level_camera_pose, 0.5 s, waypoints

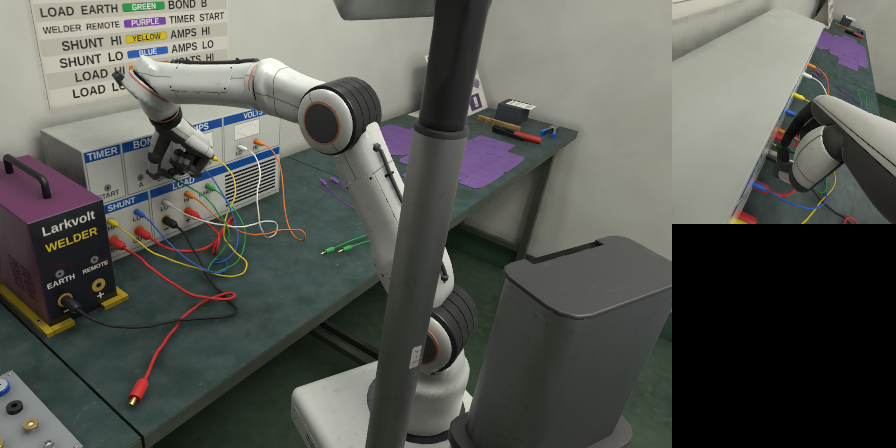R -349 541 1133, -36 93 6, 59 18 79, 0, tips 25 53 154, 26 78 156, 9 64 89, -15 62 80, -32 59 72. Base. Camera 717, 4 49 87, 100 -8 0
R413635533464593506559518579000t500500500i500500500m500500500r500500500l500500500 B500500500

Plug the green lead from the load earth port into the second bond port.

R411635535463592509563518576000t503520489i504481489m500500499r500500499l501500500
